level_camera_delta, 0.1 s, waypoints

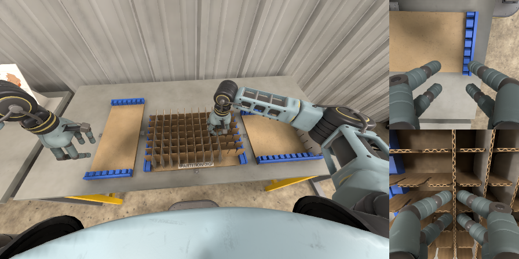R 104 526 336, 0 100 0, -100 0 -8, 5, tips 18 -10 130, 19 11 131, -19 11 131, -19 -10 131. L -374 412 191, 0 100 0, 9 0 -100, 34, tips 19 25 131, 19 -25 131, -19 -25 131, -19 25 131. Base. Head -4 57. Camera 593, 0 84 54, 100 0 0

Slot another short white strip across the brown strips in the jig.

R500499501500500501510t500495500i500505500m500505500r500494500 L500500500500501500500t500500500i500500500m500500500r500500500 B500500500 E496500
